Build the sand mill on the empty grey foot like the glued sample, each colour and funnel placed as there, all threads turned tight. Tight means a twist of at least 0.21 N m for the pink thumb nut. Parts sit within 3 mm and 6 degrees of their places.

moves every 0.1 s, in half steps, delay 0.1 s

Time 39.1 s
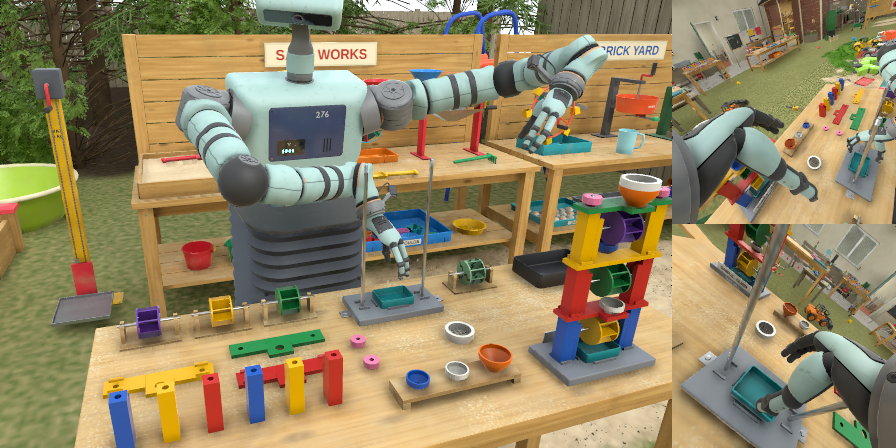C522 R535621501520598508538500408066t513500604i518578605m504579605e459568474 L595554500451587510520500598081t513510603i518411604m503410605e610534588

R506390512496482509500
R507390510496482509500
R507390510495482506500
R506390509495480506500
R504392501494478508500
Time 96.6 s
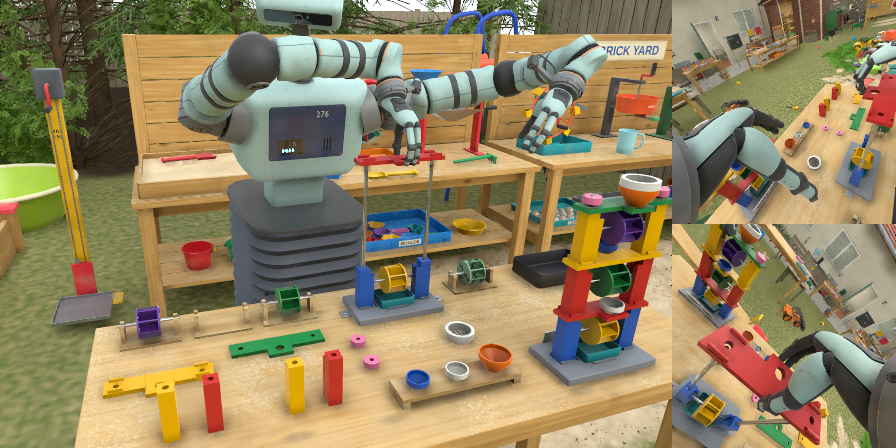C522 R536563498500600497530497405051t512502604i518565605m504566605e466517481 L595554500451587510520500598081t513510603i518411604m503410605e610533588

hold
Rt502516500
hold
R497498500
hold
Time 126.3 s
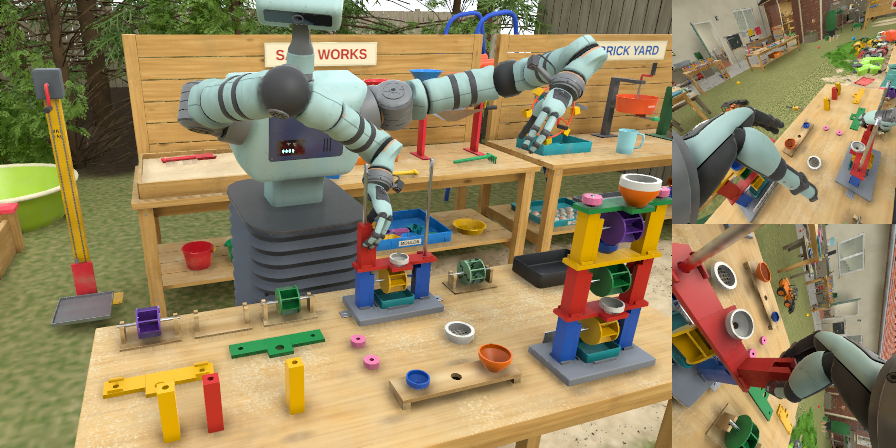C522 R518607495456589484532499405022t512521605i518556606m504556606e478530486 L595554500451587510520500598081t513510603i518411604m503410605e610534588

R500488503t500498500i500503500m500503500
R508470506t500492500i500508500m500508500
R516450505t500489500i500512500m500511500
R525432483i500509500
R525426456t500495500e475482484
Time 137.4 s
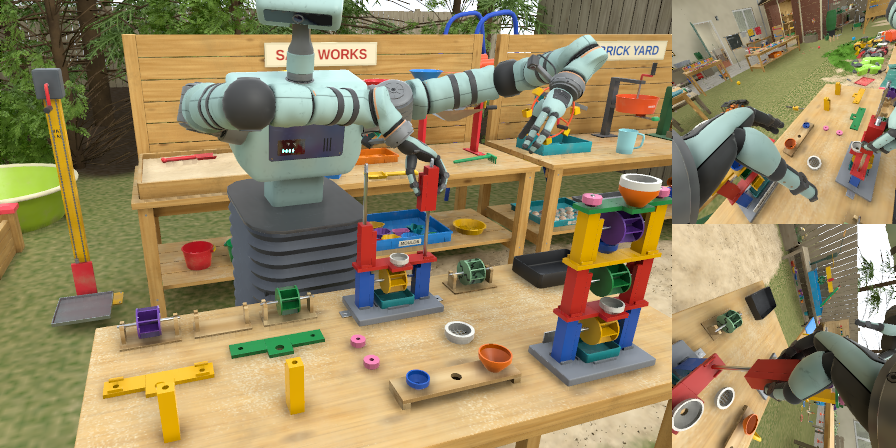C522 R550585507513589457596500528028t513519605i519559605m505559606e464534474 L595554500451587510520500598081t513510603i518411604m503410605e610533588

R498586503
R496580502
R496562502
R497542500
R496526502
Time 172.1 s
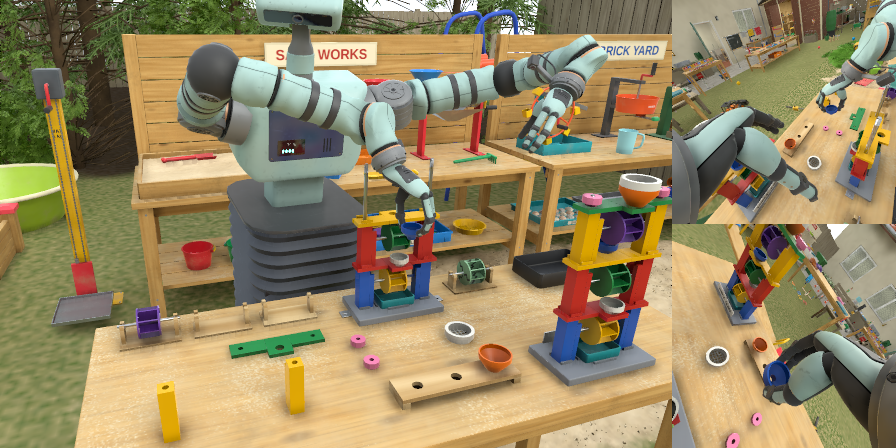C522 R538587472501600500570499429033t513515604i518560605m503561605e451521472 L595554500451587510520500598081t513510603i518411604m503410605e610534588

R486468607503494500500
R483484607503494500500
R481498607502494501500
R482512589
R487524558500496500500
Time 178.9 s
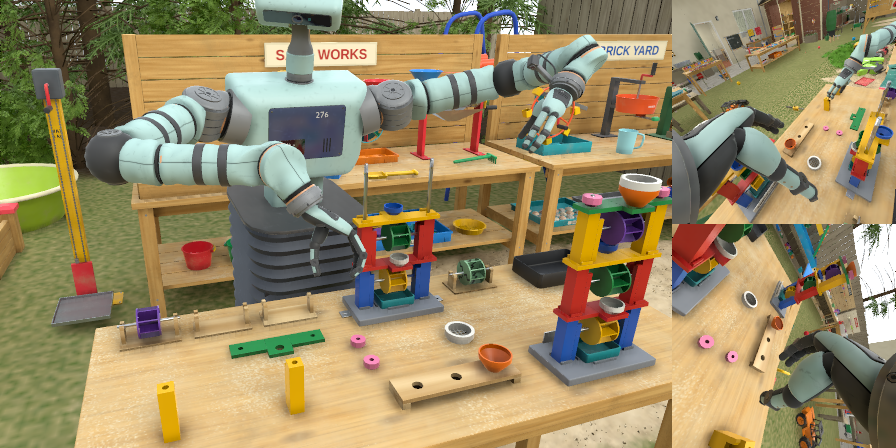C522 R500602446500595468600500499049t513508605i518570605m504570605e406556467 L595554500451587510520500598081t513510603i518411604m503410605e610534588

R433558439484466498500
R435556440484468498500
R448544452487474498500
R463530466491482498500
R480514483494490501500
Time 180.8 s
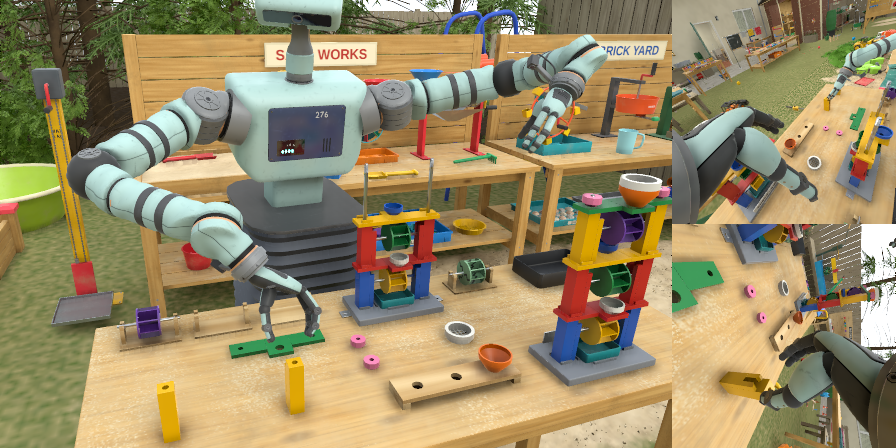C522 R484620428514589457595500530047t513509605i518569605m504569605e394566473 L594554500451587510520500598081t513510603i518411604m503410605e610534588

R504540481t500502500i500499500m500499500
R504538481498498499500t500506499i500496499m500498499
R506536482t500501500i500499500m500499500
R503534485t500505500i500496500m500498500
R504526488t500499500i500501500m500500501
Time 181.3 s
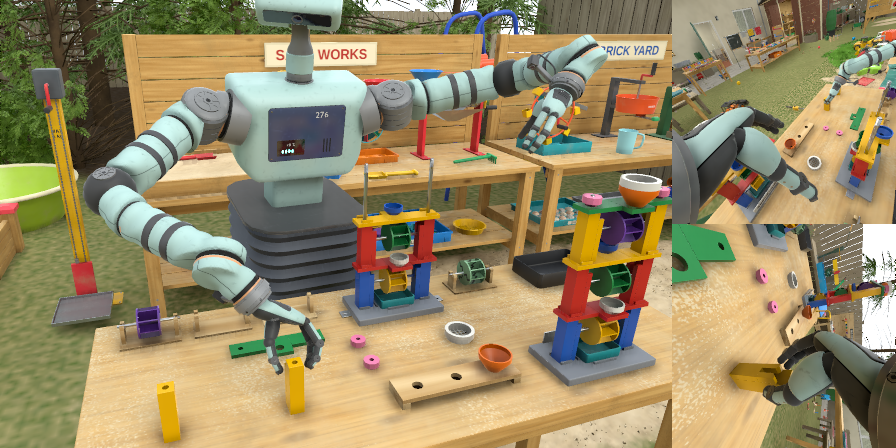C522 R486631422515589457595499532035t513516604i518563605m504564605e400575473 L595554500451587510520500598081t513510603i518411604m503410605e610534588

R502514494i500501500
hold
hold
R497496500
hold
hold
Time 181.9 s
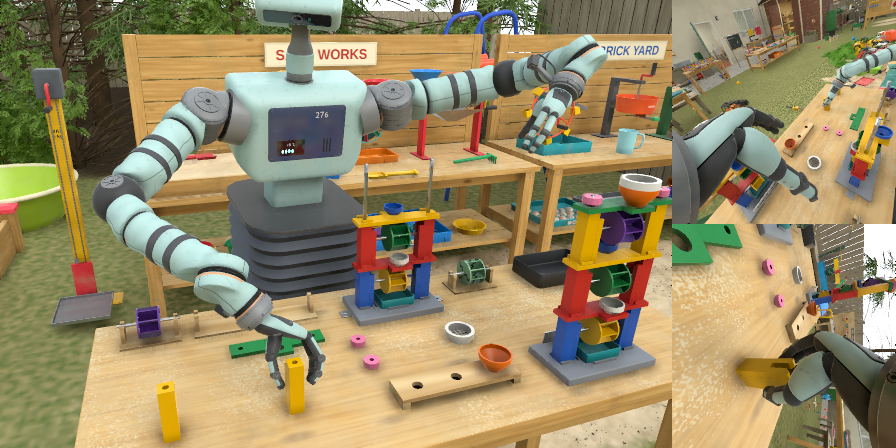C522 R486635420515589457595500532037t513515604i518563605m504564606e403577473 L595554500451587510520500598081t513510603i518411604m503410605e610534588

hold
Rt500505500i500495500m500494499
hold
Ri500495500m500495500
Rt500504500i500495500m500496500
Ri500496500m500496500
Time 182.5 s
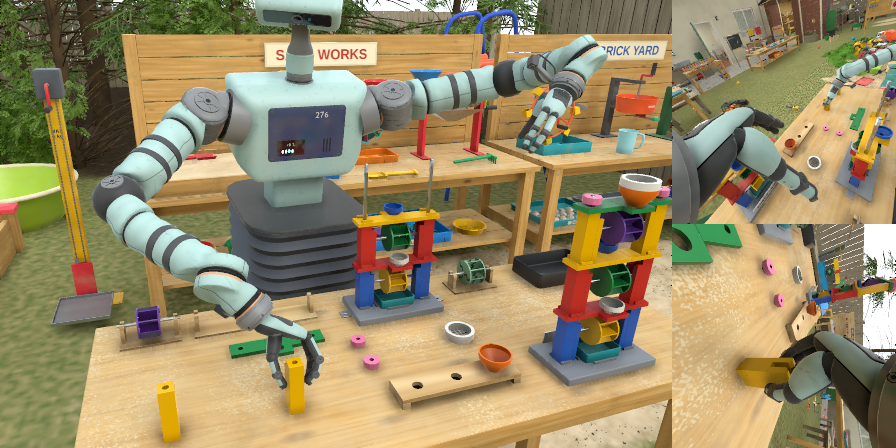C522 R486635420515589457595500532027t513519604i518558605m504558605e403577473 L595554500451587510520500598081t513510603i518411604m503410605e610534588

Rt500503500i500495500m500495500
Rt500499500i500495500m500495500
Rt500501500i500499500m499500500
Rt501512497i500495498m500498499
Rt502523493i499489496m500496498
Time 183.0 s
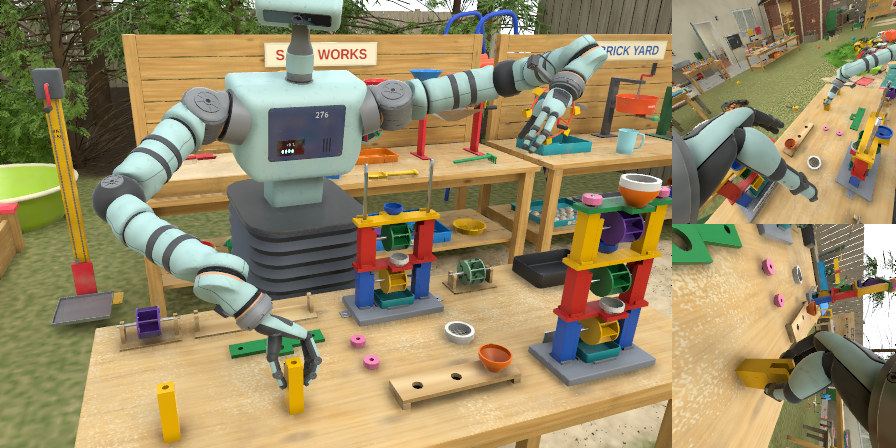C522 R486635420515589457595500532022t513519605i518554605m503554605e403577473 L595554500451587510520500598081t513510603i518411604m503410605e610534588

Rt503527490i499484494m501492497
Rt502525491m500492496
R499482502t502525491i500482493m500490496
R499454502
R502428511500506500500
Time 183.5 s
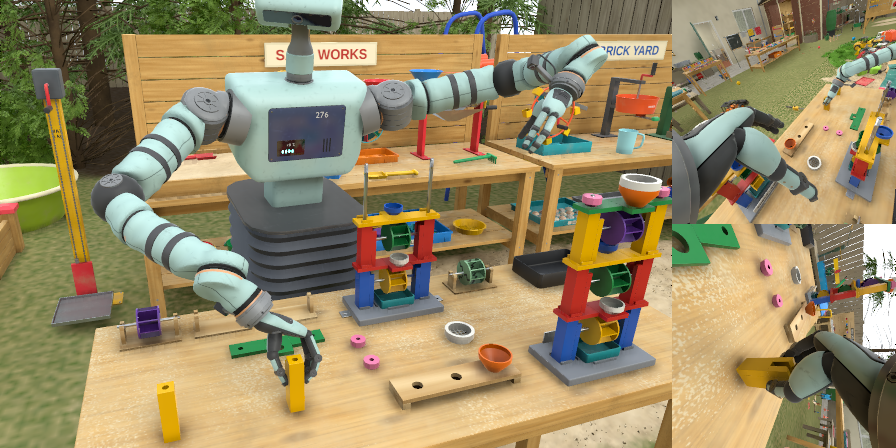C522 R486633420515589457595500532018t513523604i518553605m503554605e403577473 L595554500451587510520500598081t513510603i518411604m503410605e610534588

R507412528500516500500
R512410544500524500500
R516418556500530500500
R518426560500534500500
R519428561503536500500
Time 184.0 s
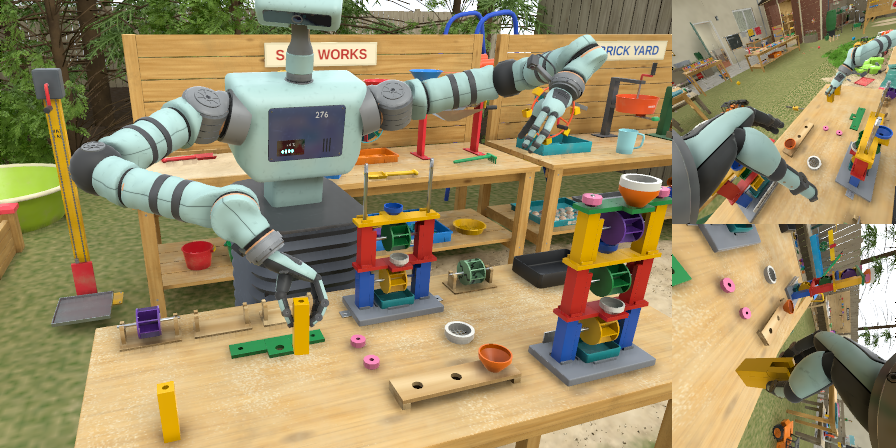C522 R489611430505589454599500512018t513522604i519553605m503554605e397562471 L594554500451587510520500598081t513510603i518411604m503410605e610534588

R518428560503536500500
R518426560501536498500
R518426560500538500500
R518426560500538500500
R519428561503536500500
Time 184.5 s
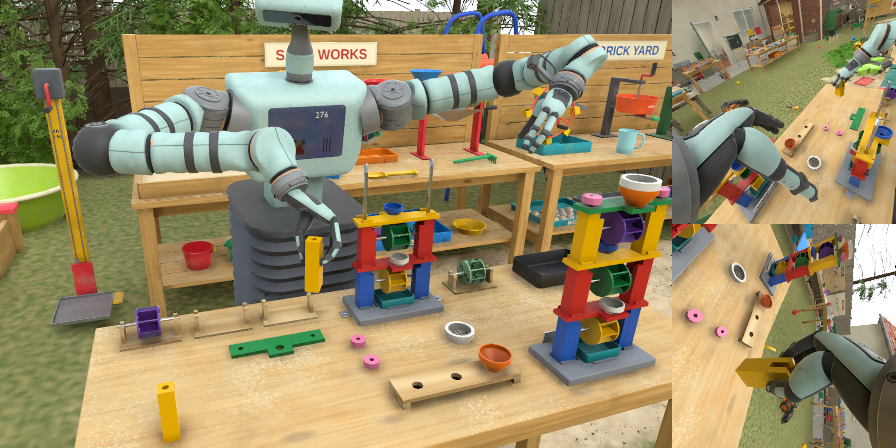C522 R494591446489589455597500477018t513522604i519553605m503554605e401553468 L595554500451587510520500598081t513510603i518411604m503410605e610534588

R518428560503536500500
R517426562500536500500
R517426562500536500500t503526490i498484494
R518426560502536501500
R518426560502536501500
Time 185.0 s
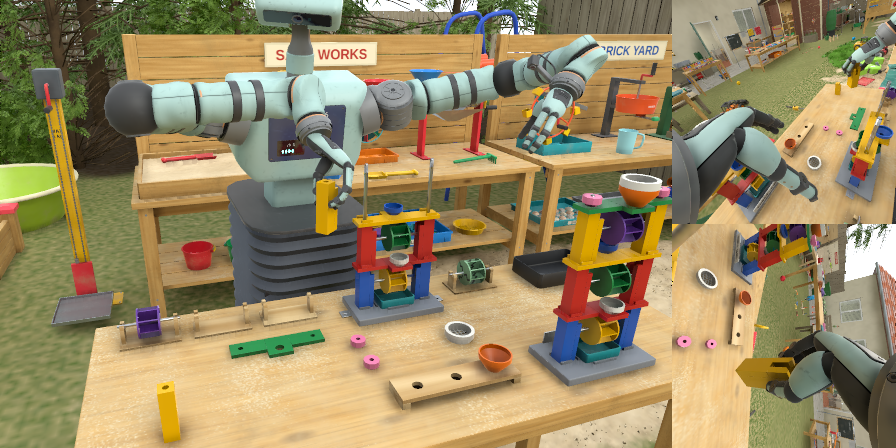C522 R499572463476589461584499446018t513522604i518553605m503554605e418535465 L595554500451587510520500598081t513510603i518411604m503410605e610534588

R518428560502538501500
R518430560500538500500
R521430560501536498500
R523434559501536498500
R529442559500536500500
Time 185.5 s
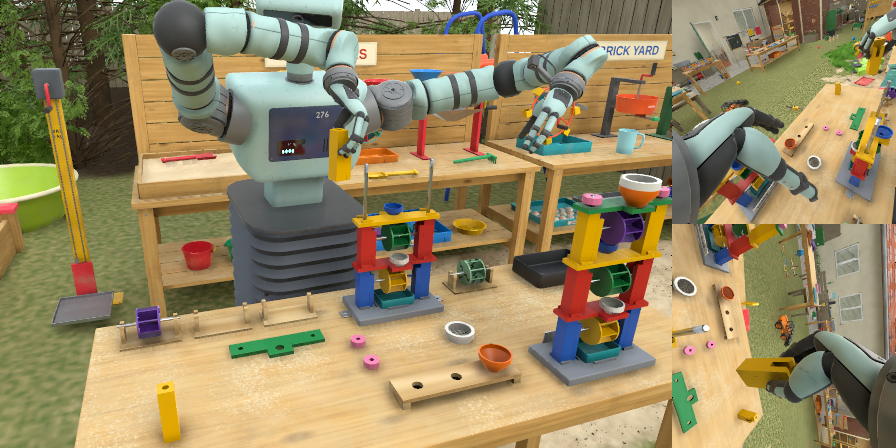C522 R505553480464589472561500420018t513523604i518553605m503554605e437505477 L595554500451587510520500598081t513510603i518411604m503410605e610534588

R536452559500534500500
R544472555500532500500
R550498547500528500500
R541514532501520498500e564504537
R519520514
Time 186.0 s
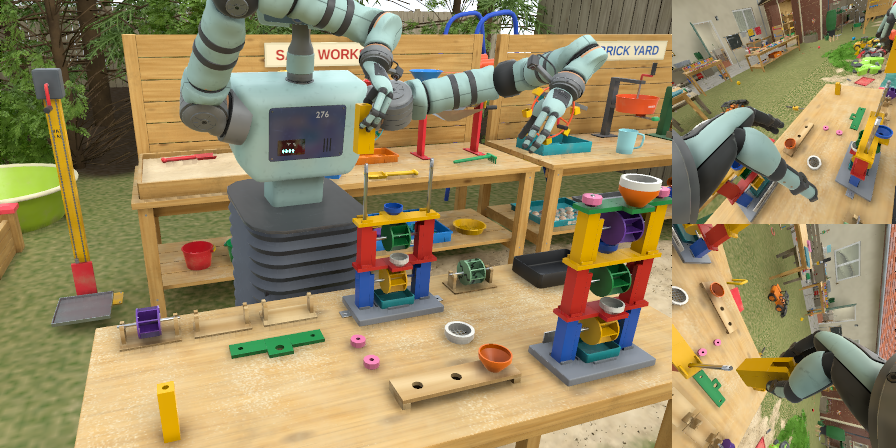C522 R517546494456589484534500406018t513523604i518553605m503554605e457489499 L595554500451587510520500598081t513510603i518411604m503410605e610534588

R502514504
R496506502
R496500502500500500500
hold
hold
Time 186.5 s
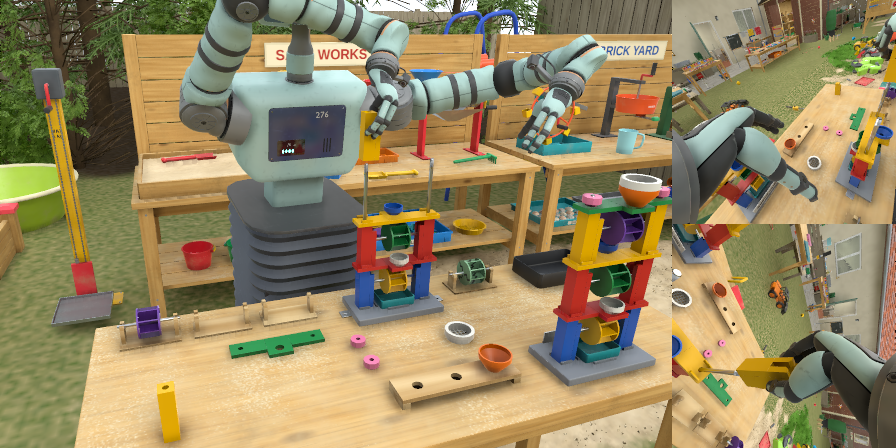C522 R518549495456589486532500405018t513523604i518553605m503554605e461490500 L594554500451587510520500598081t513510603i518411604m503410605e610534588

hold
hold
hold
hold
hold
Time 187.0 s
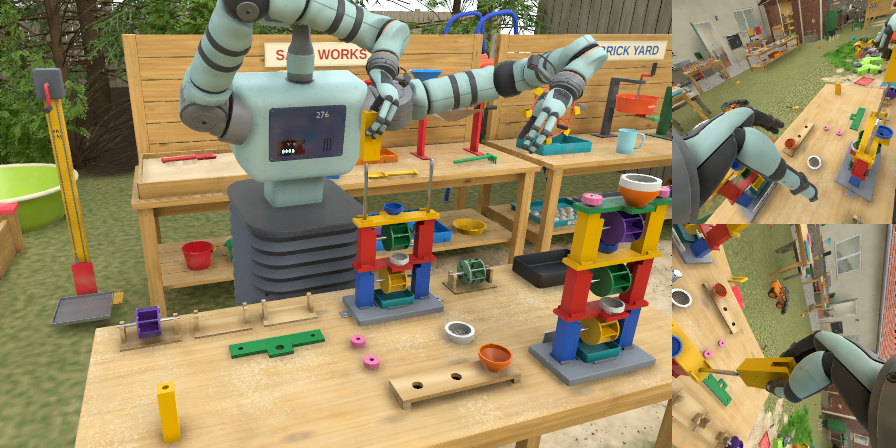C522 R518549495456589486532500405018t513523604i518553605m503554605e461490500 L595554500451587510520500598081t513510603i518411604m503410605e610534588

R496496502
hold
R496496502
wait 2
R493502502498500496500
R493508502499500494500
R494514501
R496518502
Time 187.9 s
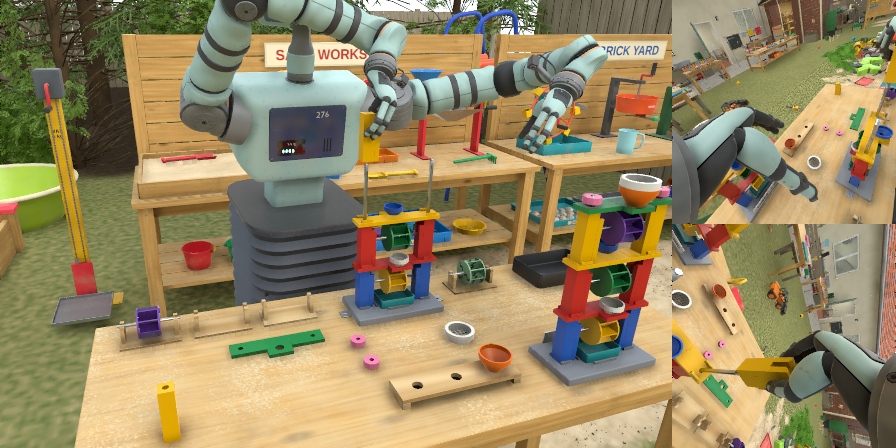C522 R518550496458590485532499405018t513523604i518553605m503554605e460490499 L595554500451587510520500598081t513510603i518411604m503410605e610534588

R496512502
R497502500498500499500
hold
hold
R497518500
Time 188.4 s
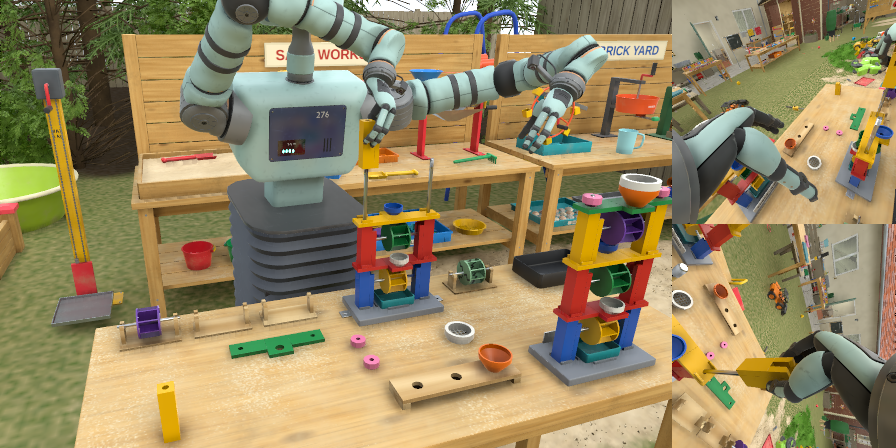C522 R518554495459590485532498405018t513523604i518553605m503554605e461491499 L595554500451587510520500598081t513510603i518411604m503410605e610534588

R499542502502498501500
R499562502e525536479
R497574500e529544477
R496576502e530544480
R496568502e527542483
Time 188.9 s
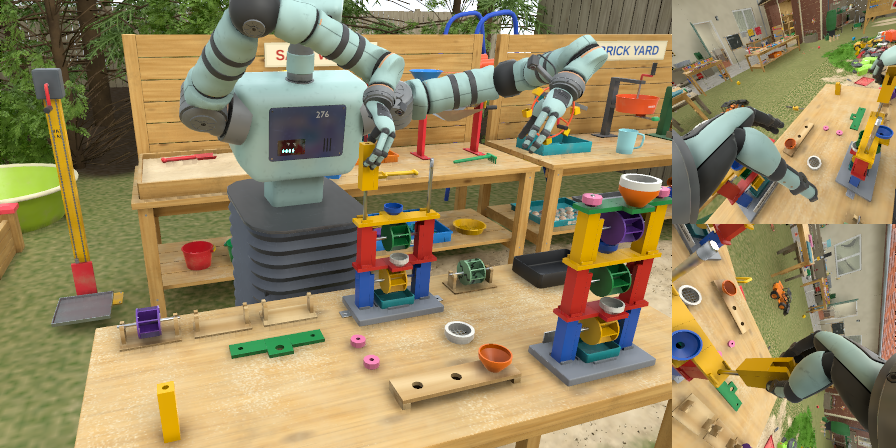C522 R518567495458590485533499405018t513523604i518553605m503554605e466498495 L595554500451587510520500598081t513510603i518411604m503410605e610534588

R496550502e521534488
R496532502e516526492
R497520500
R499512502
R498506503
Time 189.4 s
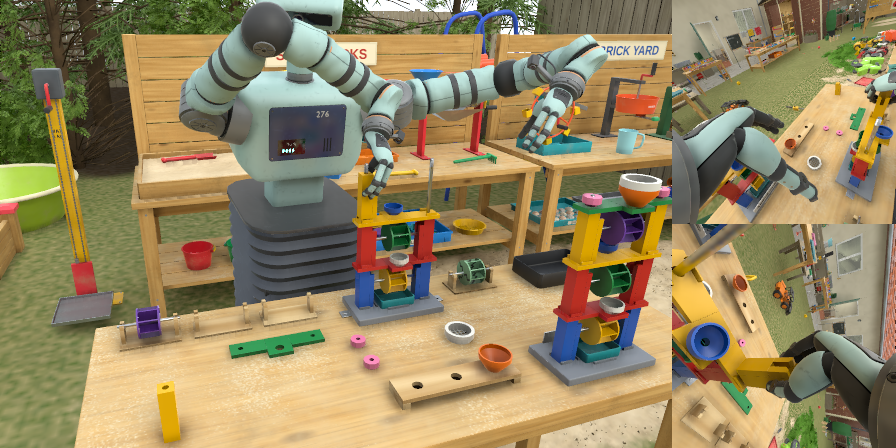C522 R518580495458590485533499405018t513523604i518553605m503554605e470505492 L595554500451587510520500598081t513510603i518411604m503410605e610533588

R497500500
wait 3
Rt501514496i499491497m501495498
R499496502t501500500i500499500m500499500
R499494502t500499500i500501500m500501500
Rt500499500i500502500m500502500
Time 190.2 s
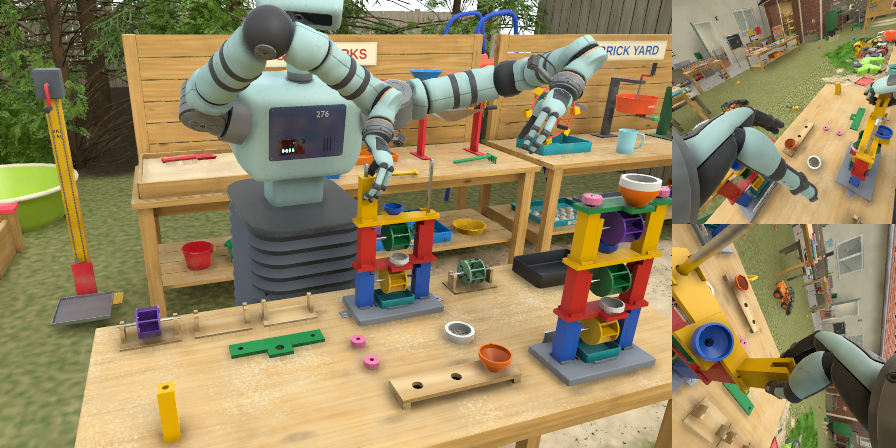C522 R518581495458590485533499406021t513521604i518554605m503554605e471506492 L595554500451587510520500598081t513510603i518411604m503410605e610533588

R498494503t500499500i500502500m500503500
R500488503t500498500i500503500m500503500
R508470506t500493500i500508500m500508500
R518450506t500490500i500512500m500511500
R533434489e502490511
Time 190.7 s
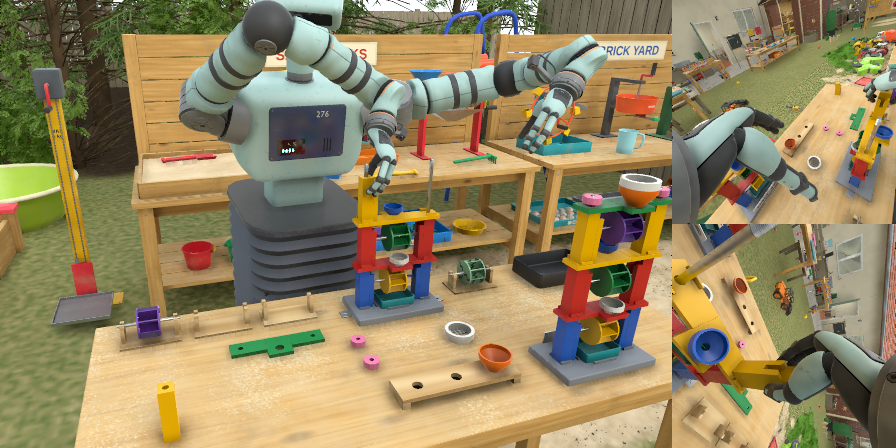C522 R520577496458590485533499406032t513516605i518561605m503561605e471504494 L595554500451587510520500598081t513510603i518411604m503410605e610533588

R540430465
R530448433m500502500
R509472410
R477498406e464534444
R451518412497500500500e449536438
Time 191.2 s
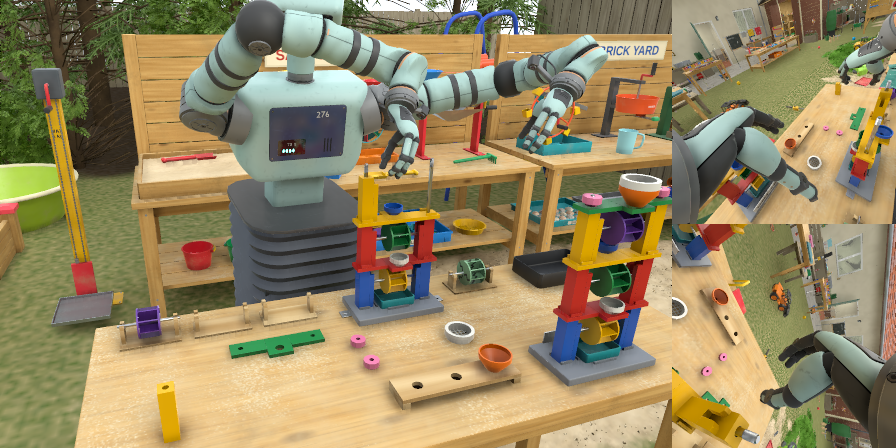C522 R526565477458590486532500405046t513510604i518568605m503568605e465506488 L595554500451587510520500598081t513510603i518411604m503410605e610534588

R432532423e441534442
R425540433e433538443
R425544437500502500500e432538450
R423544439e430540456
R422544440
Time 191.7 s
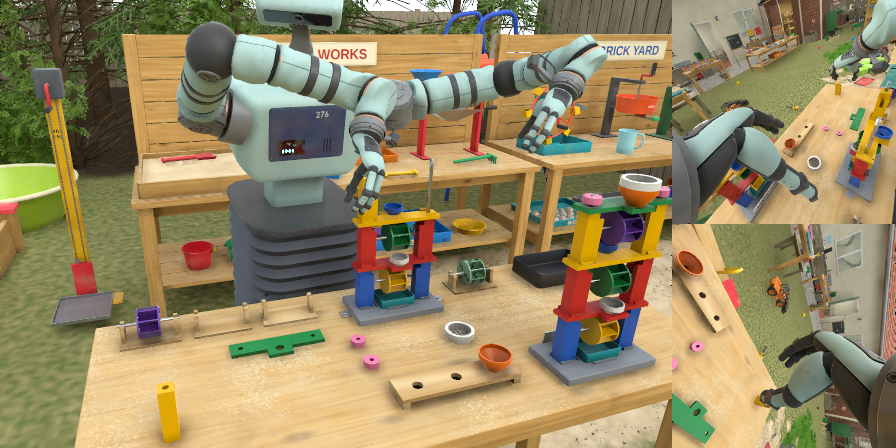C522 R508575459458590485532499405046t513510604i518568605m503568605e450513475 L595554500451587510520500598081t513510603i518411604m503410605e610533588

R422544440
R422544440
R424544442
R424544442
R423544439499502502500
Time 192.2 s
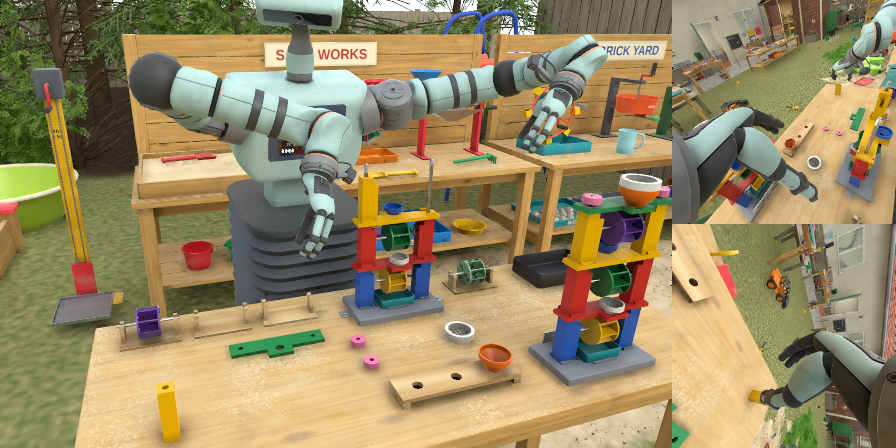C522 R487588442458590485531499405046t513510604i518568605m503568605e429524467 L595554500451587510520500598081t513510603i518411604m503410605e610533588

R423544439
R422544440
R422544440500500500500
R423544439
R423544439
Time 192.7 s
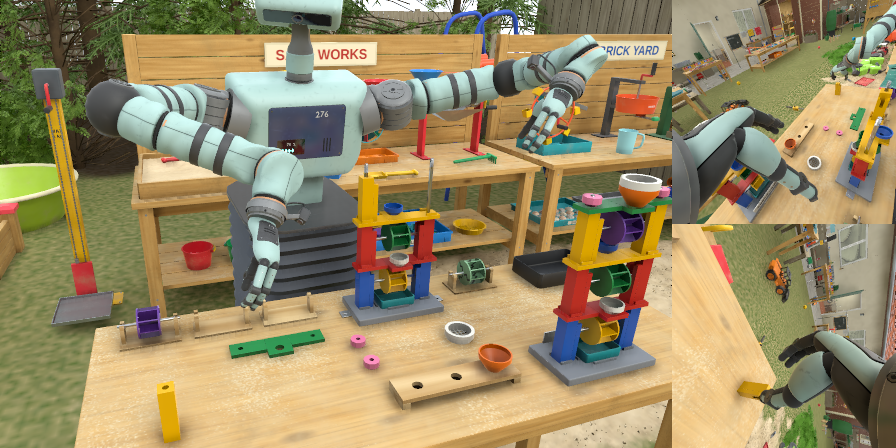C522 R466601425457589486530500405046t513510604i518568605m503568605e410535467 L595554500451587510520500598081t513510603i518411604m503410605e610533588

R425544440500502500500
R424544442
R427540444
R442532455
R458522469
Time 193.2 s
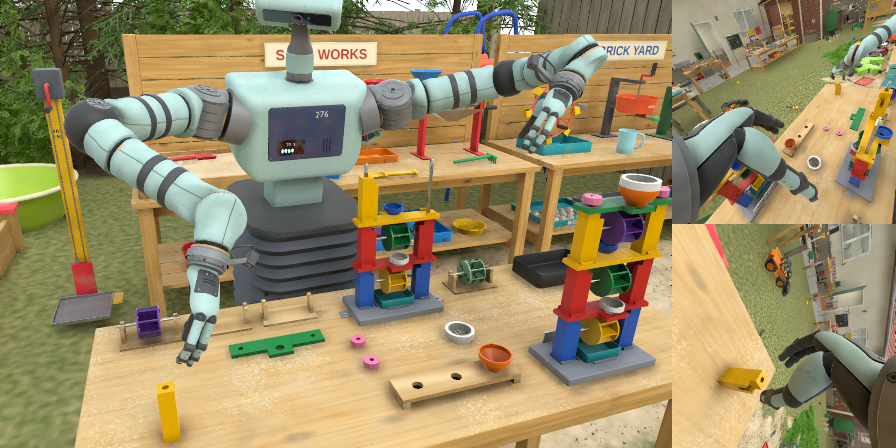C522 R446614408456589487529501404046t513510604i518568605m503568605e398543469 L594554500451587510520500598081t513510603i518411604m503410605e610533588

R478510486
hold
R499498502
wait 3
R499496502
hold
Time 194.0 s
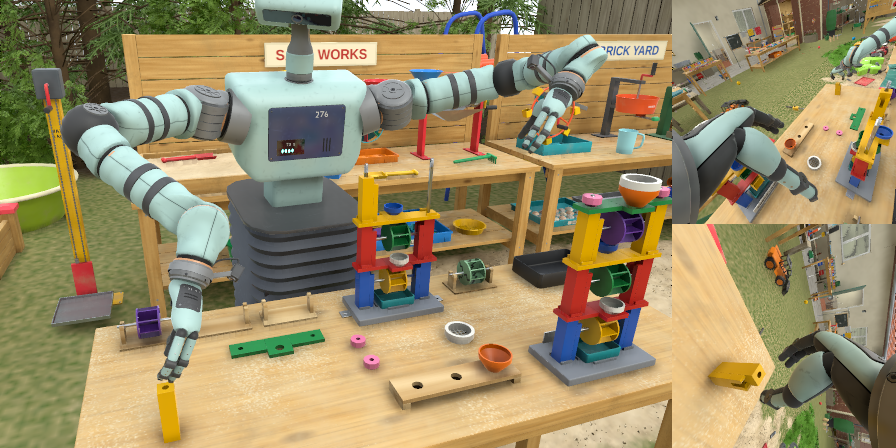C522 R442616405457589487530500405046t513510604i518568605m503568605e397545470 L594554500451587510520500598081t513510603i518411604m503410605e610533588

R502496501
hold
R499496502
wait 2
R496528502
R493562500e515530493
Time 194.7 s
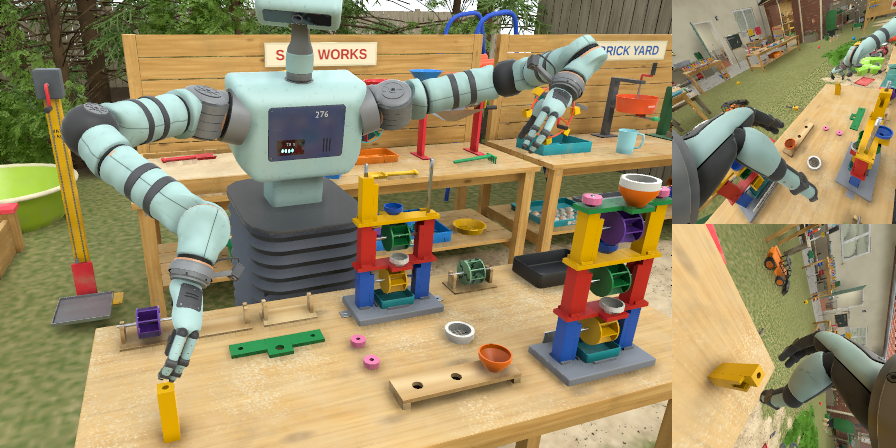C522 R442619405456589487530500404046t513510604i518568605m503568605e397547470 L595554500451587510520500598081t513510603i518411604m503410605e610533588

R491576498e518538493
R490576500e516544495
R492564501
R494544501
R497522500
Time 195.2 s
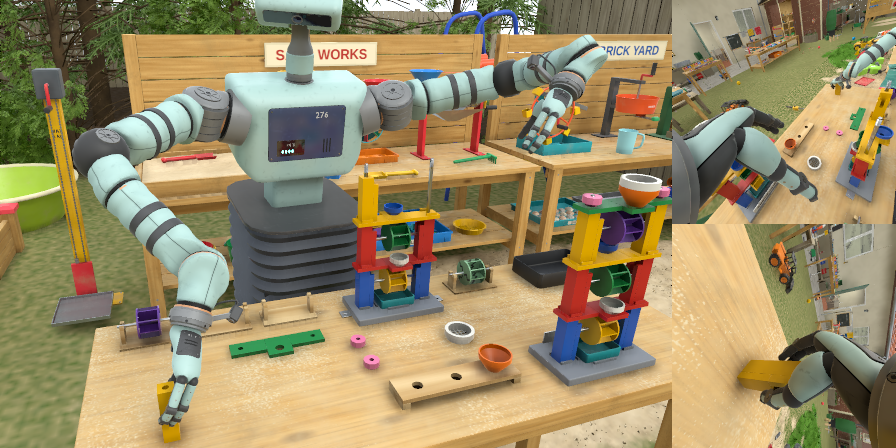C522 R440637404456589487530500404046t513510604i518568605m503568605e400555469 L594554500451587510520500598081t513510603i518411604m503410605e610534588

R499506502
hold
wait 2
Rt500506500i500495500m500495500
hold
Ri500495500m500495500
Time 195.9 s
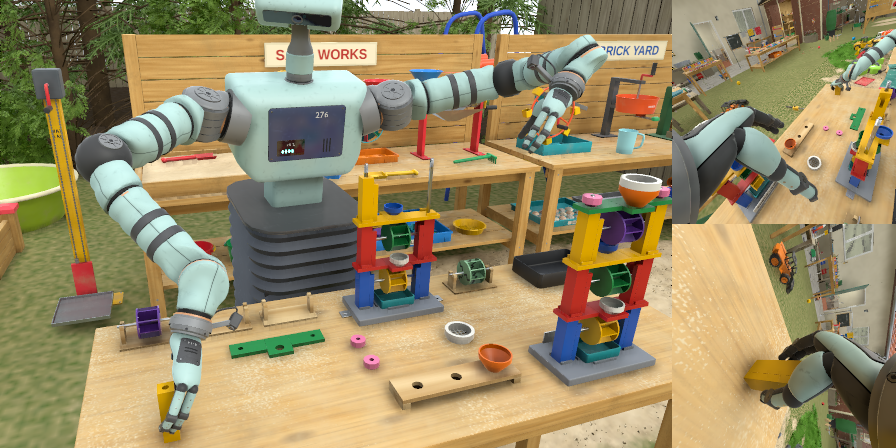C522 R440639404457589487530500405044t513511604i518567605m503567605e401557468 L595554500451587510520500598081t513510603i518411604m503410605e610534588

Rt500504500i500495500m500495500
Rt500504500i500495500m500495500
Rt500504500i500495500m500495500
Rt500499500m501500500
Rt500510498i500494499m500497499
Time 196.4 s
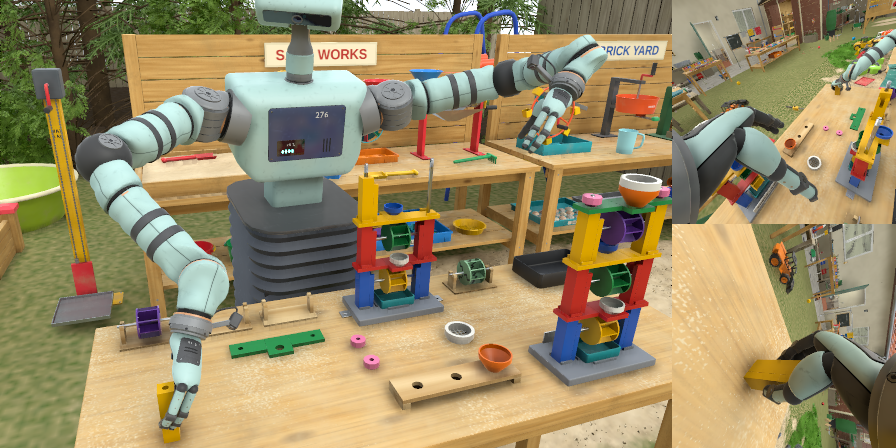C522 R440639404457589487530500405032t513516605i518560606m503560606e401557468 L594554500451587510520500598081t513510603i518411604m503410605e610534588

Rt501521495i499488497m500494498
Rt502529491i499484495m500491497
R499482502t503526492
R500452503t503527491i500481494m501489496
R511430513498494499500
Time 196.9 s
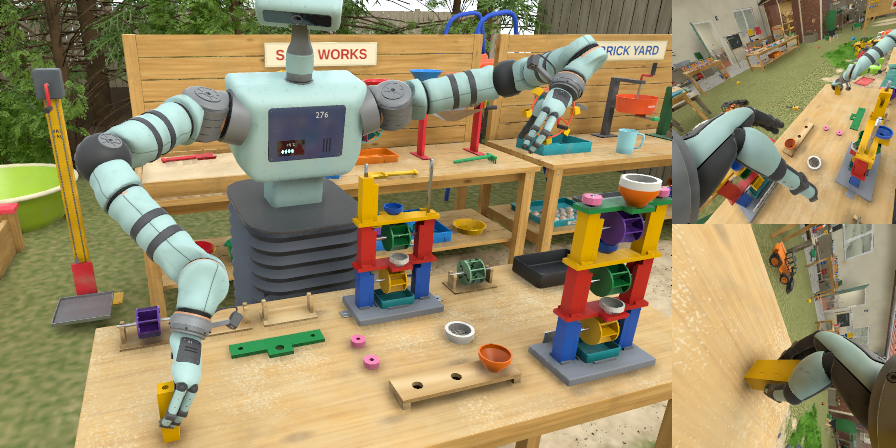C522 R440637404456589487530500405029t513518604i517559606m503560605e401557469 L594554500451587510520500598081t513510603i518411604m503410605e610534588

R526418529500486500500
R542420544500480500500e489452505
R556428556500474500500
R564436562502470501500
R564438565502470501500
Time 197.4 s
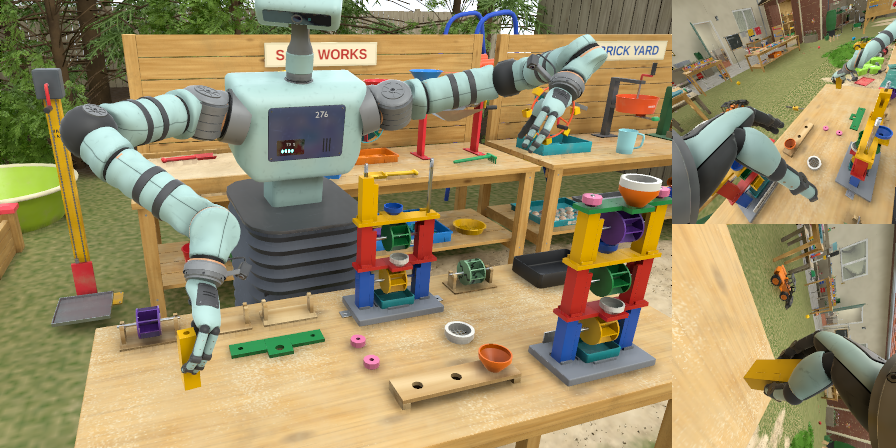C522 R450618413459589479544499410028t513518604i519559606m504559605e396545470 L594554500451587510520500598081t513510603i518411604m503410605e610533588

R565438563501470498500
R564438562501470498500
R563438563500470500500
R564438565502468501500e520466497
R564438565503468500500e525466496
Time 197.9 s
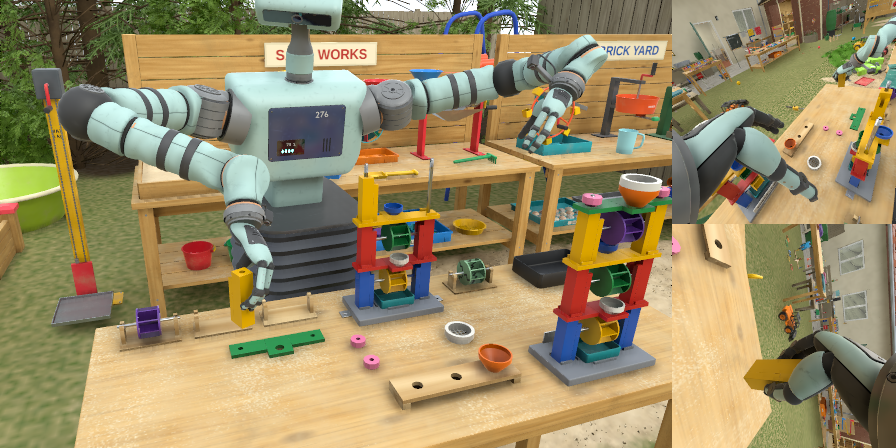C522 R468601429467589469567499426028t513518604i519559606m504559605e396537471 L594554500451587510520500598081t513510603i518411604m503410605e610534588

R565438563501470498500e528468496
R565438563500470500500
R564436562500470500500
R561440562500468500500
R561438562501468498500
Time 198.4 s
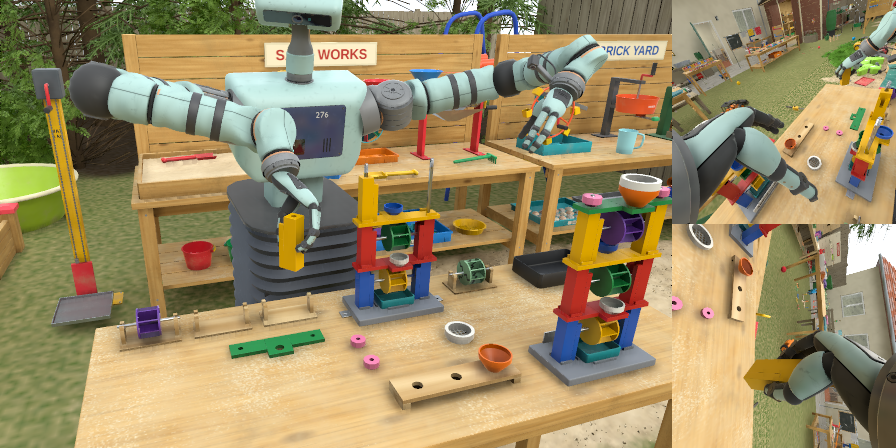C522 R488583448478589460587500451028t513518604i519559606m504559605e406526470 L595554500451587510520500598081t513510603i518411604m503410605e610534588

R563438563503470500500
R562438561502470501500
R562438561500470500500
R561438562501470498500
R561438562501470498500
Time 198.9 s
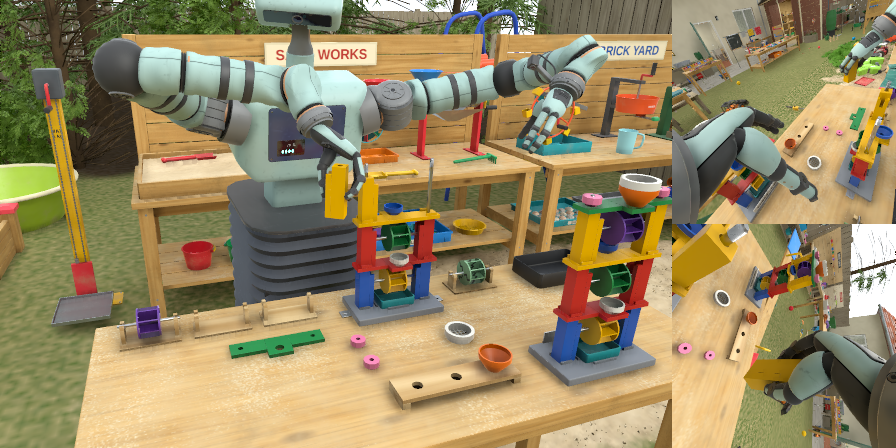C522 R505568463489589456597500476028t513518604i519559606m504559605e415519470 L595554500451587510520500598081t513510603i518411604m503410605e610534588

R561442562500470500500t504527491
R563446563500470500500
R564450565500472497500
R566458569500474497500
R568468573501474498500
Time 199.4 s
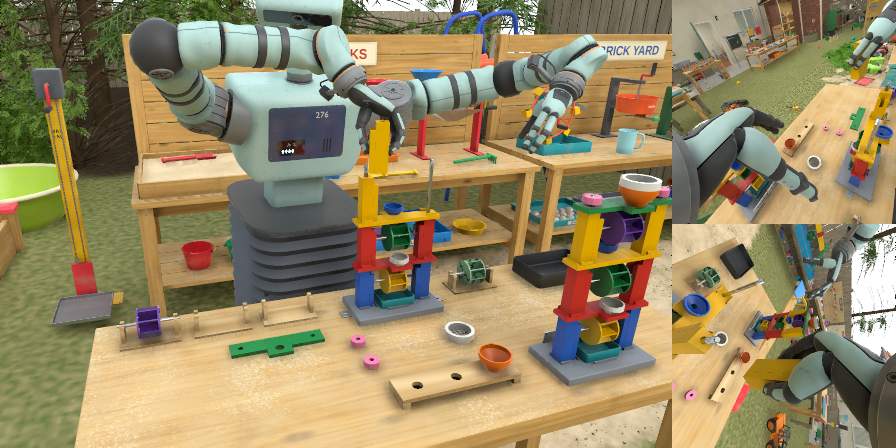C522 R523553480502589455600500504028t514518604i519559606m504559605e430511472 L595554500451587510520500598081t513510603i518411604m503410605e610534588

R570476574501476498500
R570484574500478497500
R567498571500480500500
R559510565500484500500
R542518551500490497500
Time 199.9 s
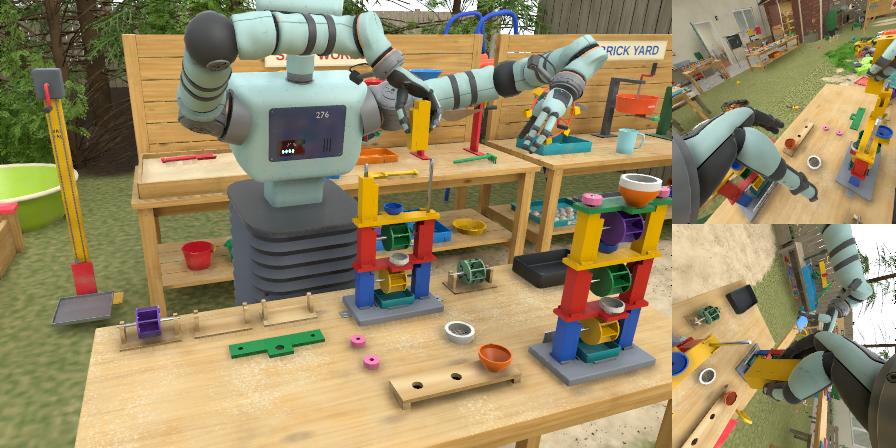C522 R544548500511589456597501526028t515518604i519559606m504559605e452509478 L595554500451587510520500598081t513510603i518411604m503410605e610534588

R518520526500494497500
R502514507
R497504500
R497500500
hold
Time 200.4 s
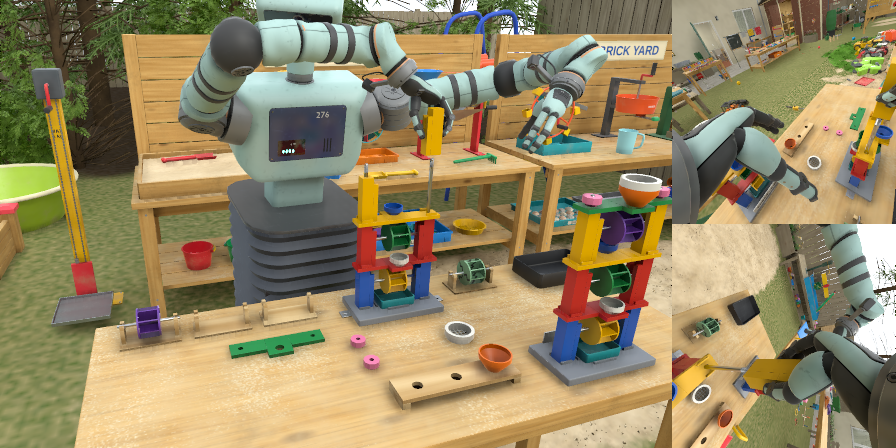C522 R550553507514589457595500531028t515518604i519559606m504559605e459511480 L595554500451587510520500598081t513510603i518411604m503410605e610534588

hold
hold
hold
hold
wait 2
R496498502t501527491m500490497
